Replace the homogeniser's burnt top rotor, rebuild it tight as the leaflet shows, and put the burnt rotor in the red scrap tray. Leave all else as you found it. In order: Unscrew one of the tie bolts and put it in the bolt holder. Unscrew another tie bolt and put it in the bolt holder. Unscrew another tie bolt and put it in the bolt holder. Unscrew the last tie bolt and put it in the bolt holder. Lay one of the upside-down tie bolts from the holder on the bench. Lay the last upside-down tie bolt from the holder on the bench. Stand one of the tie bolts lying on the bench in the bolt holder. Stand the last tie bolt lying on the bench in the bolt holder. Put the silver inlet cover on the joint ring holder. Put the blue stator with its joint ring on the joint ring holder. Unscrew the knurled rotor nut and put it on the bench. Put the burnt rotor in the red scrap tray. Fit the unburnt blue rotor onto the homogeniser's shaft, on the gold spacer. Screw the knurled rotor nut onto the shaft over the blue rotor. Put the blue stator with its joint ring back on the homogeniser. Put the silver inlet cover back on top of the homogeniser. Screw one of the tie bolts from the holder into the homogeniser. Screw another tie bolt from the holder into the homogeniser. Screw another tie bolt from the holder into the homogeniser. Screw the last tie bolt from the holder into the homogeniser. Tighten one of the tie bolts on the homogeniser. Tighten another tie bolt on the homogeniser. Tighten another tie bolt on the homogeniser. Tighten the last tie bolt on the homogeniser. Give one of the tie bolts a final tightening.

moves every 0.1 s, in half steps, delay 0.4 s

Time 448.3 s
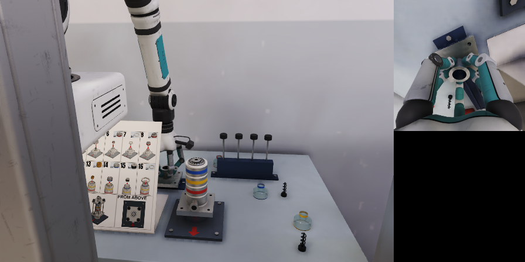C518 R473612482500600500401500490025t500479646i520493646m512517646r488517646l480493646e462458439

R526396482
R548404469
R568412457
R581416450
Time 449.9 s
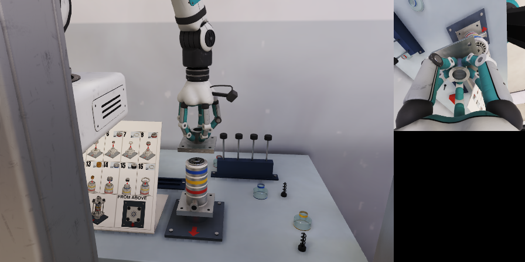C518 R500564438500600501401500490025t500479646i520493646m512517646r488517646l480493646e471412397

hold
hold
hold
R498508499500498500500
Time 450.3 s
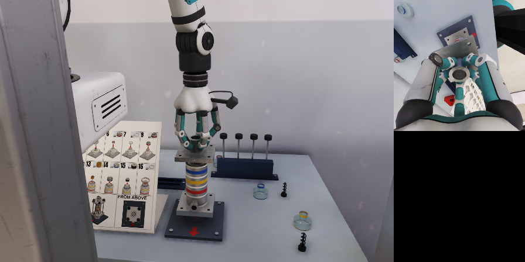C518 R499565431500600500401500490025t500479646i520493646m512517646r488517646l480493646e471411395

R498522499
R498524499
R501514498
R499504497
hold
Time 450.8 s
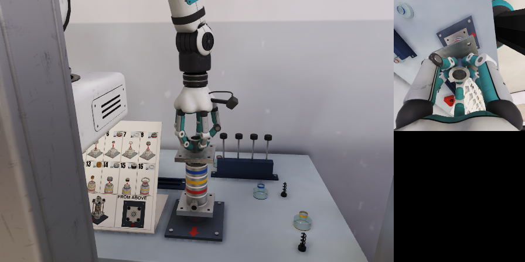C518 R499567431500600500401500489025t500479646i520493646m512517646r488517646l480493646e472413397

Ri471511479r517473478
hold
R499500497t500518490i477508486m487479485r514479485l522509486
Rt500506497i492503496m495492496r505492496l508503496
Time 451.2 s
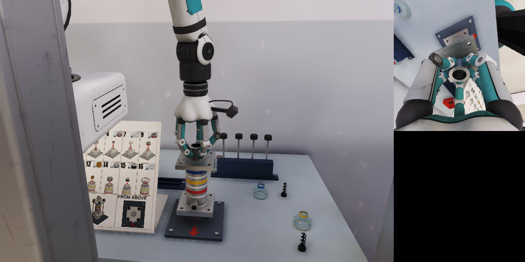C518 R499571431500600500401500489025t500479646i520493646m512517646r488517646l480493646e474415399

R499500497t500499500i500499500m500500501r500501500l500500501
Rm500501500l499500500
Ri500500499r500500499
Rt500500499i500500499m500500499r500500499l500500499
Rt500497499i502499499m502502499r498502499l498499499
Rt500493500i507498500m505506499r495506500l493498500
Rt500489500i511497500m507509499r493509500l488497500
Ri509497501m506508501r494508501l490497501
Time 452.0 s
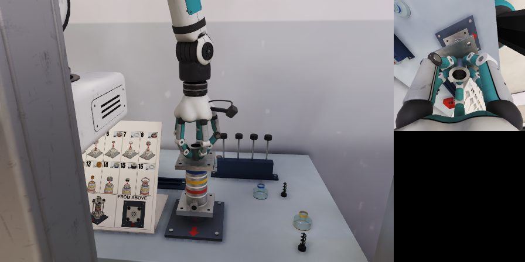C518 R499571431500600500401500489030t500477646i523492646m513519647r487519646l478493646e474415399

Rt500495500l495498501
hold
R501496498
R501490498
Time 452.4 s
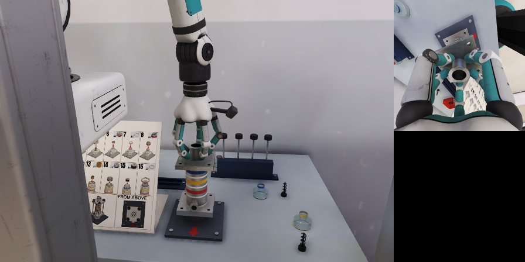C518 R499571431500600500401500489049t500467646i532490646m519526646r481527646l468490646e474415399

R499478497
R499460497
R499446497
R499450497
